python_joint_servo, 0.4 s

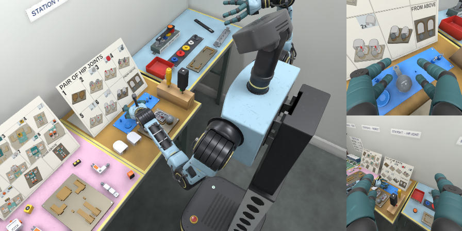R joints -3 52 75 141 -72 90 -89, 328 -329 520, 84 45 -29, 49 -87 7, 112, tips 19 -66 131, 19 66 131, -19 66 131, -19 -66 131. L joints 10 -2 -21 90 12 -46 78, 587 16 75, 71 -41 -57, -50 -87 0, 48, tips 19 32 131, 19 -32 131, -19 -32 131, -19 32 131. Torso joints 751. Base. Camera -69 662 1155, 34 -52 -79, -84 -55 0
right.servo_j([-0.045, 0.900, 1.308, 2.454, -1.253, 1.571, -1.550])
right.gripper.move(0.112)
right.move_thumb(0.019, -0.066, 0.131)
right.move_index(0.019, 0.066, 0.131)
right.move_middle(-0.019, 0.066, 0.131)
right.move_ring(-0.019, -0.066, 0.131)
left.servo_j([0.182, -0.031, -0.365, 1.571, 0.212, -0.801, 1.359])
left.gripper.move(0.048)
left.move_thumb(0.019, 0.032, 0.131)
left.move_index(0.019, -0.032, 0.131)
left.move_middle(-0.019, -0.032, 0.131)
left.move_ring(-0.019, 0.032, 0.131)
torso.move(0.751)
base.move(0.000, 0.000, 0.000)

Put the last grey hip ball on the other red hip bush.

left.servo_j([0.182, -0.023, -0.370, 1.482, 0.246, -0.714, 1.324])
left.gripper.move(0.038)
left.move_thumb(0.019, 0.027, 0.131)
left.move_index(0.019, -0.027, 0.131)
left.move_middle(-0.019, -0.027, 0.131)
left.move_ring(-0.019, 0.027, 0.131)
